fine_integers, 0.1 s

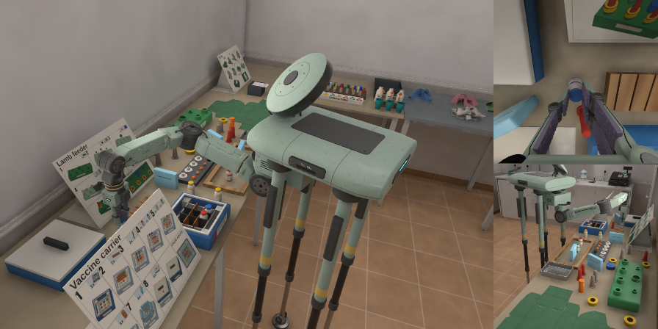R 553 460 74, 0 0 -100, 33 -95 0, 21. Base. Camera -356 994 949, 48 -70 -53, -80 -60 7
55262,46033,7409,30976,5175,32,2145,0,0,0

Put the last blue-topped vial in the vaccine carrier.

55260,46035,7632,30990,5181,20,1474,5,-2,0
